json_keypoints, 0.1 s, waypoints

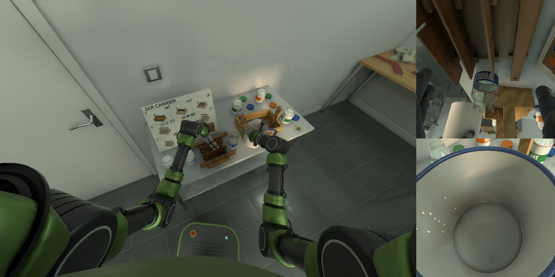R 640 -207 169, 72 -15 -68, -20 -98 0, 92, tips 0 -55 145, 12 54 147, -12 56 147. L 614 32 128, 13 -53 -84, 95 31 -5, 126, tips 0 75 145, 12 -74 147, -12 -74 147. Base. Head 6 55. Camera 107 6 858, 56 6 -83, 10 -99 0
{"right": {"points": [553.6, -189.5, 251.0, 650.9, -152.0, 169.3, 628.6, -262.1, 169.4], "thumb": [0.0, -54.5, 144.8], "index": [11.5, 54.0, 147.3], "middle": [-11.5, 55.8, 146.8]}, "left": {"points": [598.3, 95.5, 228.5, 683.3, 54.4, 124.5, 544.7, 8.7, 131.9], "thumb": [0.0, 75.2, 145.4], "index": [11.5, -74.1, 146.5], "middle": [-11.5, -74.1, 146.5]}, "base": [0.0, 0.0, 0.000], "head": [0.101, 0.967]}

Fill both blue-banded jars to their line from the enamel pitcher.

{"right": {"points": [551.9, -189.3, 251.8, 648.1, -158.9, 170.4, 629.2, -254.9, 171.0], "thumb": [0.0, -14.3, 139.3], "index": [11.5, 22.8, 145.2], "middle": [-11.5, 21.8, 144.5]}, "left": {"points": [597.2, 95.5, 228.7, 682.4, 55.0, 124.6, 544.3, 8.0, 132.4]}, "base": [-0.3, 0.6, -0.001]}
